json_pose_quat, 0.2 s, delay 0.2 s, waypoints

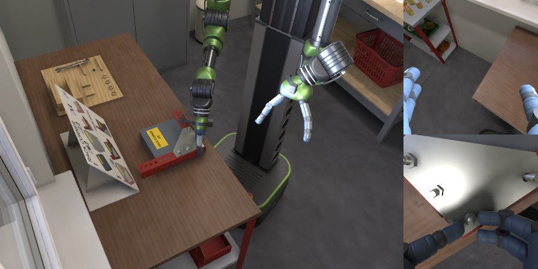R 459 2 65, 0 0 -100, -81 -58 0, 14, tips 0 -16 129, 12 16 131, -12 13 129. L 512 338 434, 62 16 -77, 12 -99 -11, 126, tips 0 75 145, 12 -74 147, -12 -74 147. Base. Camera 1267 600 1229, -54 -39 -74, -63 78 4
{"right": {"position": [0.459, 0.002, 0.065], "rotation": [0.001, -0.889, 0.457, -0.001], "gripper": 0.014, "thumb": [0.000, -0.016, 0.129], "index": [0.012, 0.016, 0.131], "middle": [-0.012, 0.013, 0.129]}, "left": {"position": [0.512, 0.338, 0.434], "rotation": [0.071, -0.939, -0.040, -0.335], "gripper": 0.126, "thumb": [0.000, 0.075, 0.145], "index": [0.012, -0.074, 0.147], "middle": [-0.012, -0.074, 0.147]}, "base": [0.000, 0.000, 0.000]}

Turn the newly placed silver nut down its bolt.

{"right": {"position": [0.457, -0.001, 0.065], "rotation": [-0.003, -0.963, 0.269, 0.003], "middle": [-0.012, 0.014, 0.130]}, "base": [0.000, 0.000, 0.001]}
